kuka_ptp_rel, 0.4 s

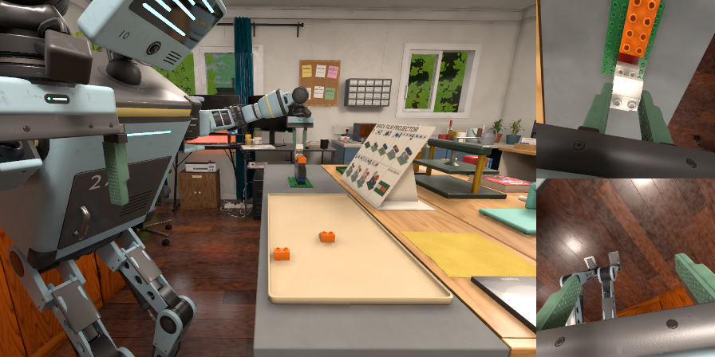R joints 149 65 -94 122 -69 101 -121, 404 -299 1002, -1 0 -100, 0 -100 0, 110. L joints 119 97 -68 84 88 -109 102, 344 680 969, 0 1 -100, -91 -42 -1, 30. Torso joints 334. Base. Camera 689 -438 1097, -39 89 -24, 91 41 1

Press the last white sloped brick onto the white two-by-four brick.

L: PTP_REL {A1 -1.42, A2 0.68, A3 -1.62, A4 0.81, A5 0.78, A6 2.97, A7 0.34}
L: GRIP(0.0)
